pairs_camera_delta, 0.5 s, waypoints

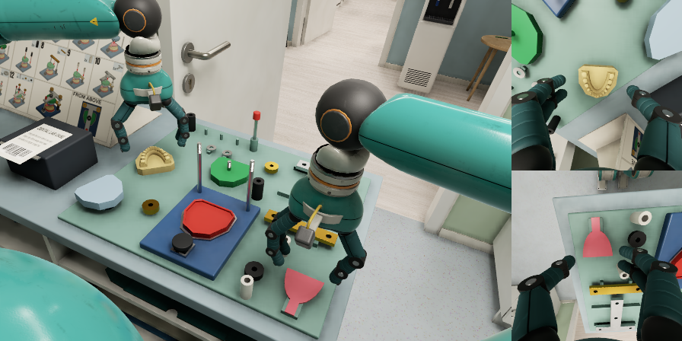R 75 130 510, -10 80 60, -90 -33 29, 64, tips 0 -41 146, 12 40 147, -12 40 147. L -201 -59 711, -7 79 60, -93 17 -33, 89, tips 0 54 146, 12 -52 147, -12 -53 147. Base. Camera 467, 8 -80 -60

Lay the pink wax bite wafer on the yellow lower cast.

R: position x=+0 y=+0 z=+0 grip=+1 thumb thumb_x=+0 thumb_y=+0 thumb_z=+0 index index_x=+0 index_y=+0 index_z=+0 middle middle_x=+0 middle_y=+0 middle_z=+1 | L: position x=-3 y=+35 z=+27 rotation rx=+0.0 ry=-0.1 rz=-0.1 grip=-13 thumb thumb_x=+0 thumb_y=-5 thumb_z=+0 index index_x=+0 index_y=+8 index_z=+0 middle middle_x=+0 middle_y=+7 middle_z=+0 | base forward=+0 left=+0 turn_left=+0.0
